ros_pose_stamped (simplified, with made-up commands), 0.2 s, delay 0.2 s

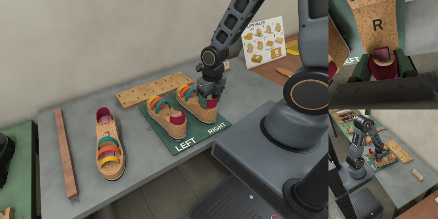R 335 46 112, -2 0 -100, -12 -99 0, 55. Base. Camera -24 498 555, 63 -41 -66, -58 -81 -5
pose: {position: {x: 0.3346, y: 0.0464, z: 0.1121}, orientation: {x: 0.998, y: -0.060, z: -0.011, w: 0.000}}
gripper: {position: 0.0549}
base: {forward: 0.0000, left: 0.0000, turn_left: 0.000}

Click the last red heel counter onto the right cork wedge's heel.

pose: {position: {x: 0.3342, y: 0.0469, z: 0.0881}, orientation: {x: 0.998, y: -0.061, z: -0.010, w: 0.000}}
gripper: {position: 0.0434}
base: {forward: -0.0001, left: 0.0000, turn_left: 0.000}
